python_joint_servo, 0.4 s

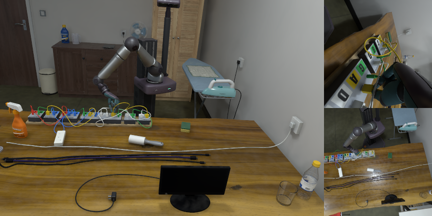R joints 68 50 -26 96 61 81 159, 222 -410 851, 48 -24 -84, 43 90 -1, 0, tips 15 38 124, 16 55 126, 7 43 74, -10 40 66, -21 39 59. Torso joints 660. Base. Camera 1715 -931 1647, -77 47 -43, 49 87 7
arm.servo_j([1.183, 0.880, -0.458, 1.672, 1.063, 1.422, 2.777])
arm.gripper.move(0.000)
arm.move_thumb(0.015, 0.038, 0.124)
arm.move_index(0.016, 0.055, 0.126)
arm.move_middle(0.007, 0.043, 0.074)
arm.move_ring(-0.010, 0.040, 0.066)
arm.move_little(-0.021, 0.039, 0.059)
torso.move(0.660)
base.move(0.000, 0.000, 0.000)

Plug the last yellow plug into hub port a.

arm.servo_j([1.194, 0.904, -0.454, 1.663, 1.067, 1.416, 2.762])
arm.move_thumb(0.017, 0.061, 0.116)
arm.move_index(0.020, 0.034, 0.117)
arm.move_middle(0.007, 0.043, 0.069)
arm.move_ring(-0.010, 0.040, 0.061)
arm.move_little(-0.020, 0.040, 0.055)
